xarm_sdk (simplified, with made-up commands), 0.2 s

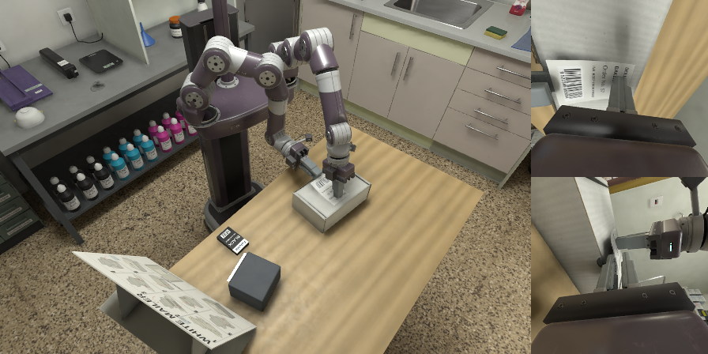R 464 17 103, 99 5 -13, 13 0 99, 13. L 566 19 94, 24 -6 -97, 97 6 24, 0. Base. Camera 1009 -612 993, -54 40 -74, 61 79 -1
right.set_servo_cartesian([463.9, 16.5, 102.5, 97.5, -0.6, 92.6])
right.set_gripper_position(120)
left.set_servo_cartesian([565.9, 19.4, 94.2, 166.1, 4.1, 92.8])
left.set_gripper_position(0)
base.move(0.0, 0.0, 0.0)

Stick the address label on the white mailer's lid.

right.set_servo_cartesian([446.5, 1.6, 104.8, 97.5, -0.5, 92.7])
left.set_servo_cartesian([566.1, 18.7, 92.2, 166.0, 4.3, 92.7])
base.move(0.1, 0.0, 0.0)
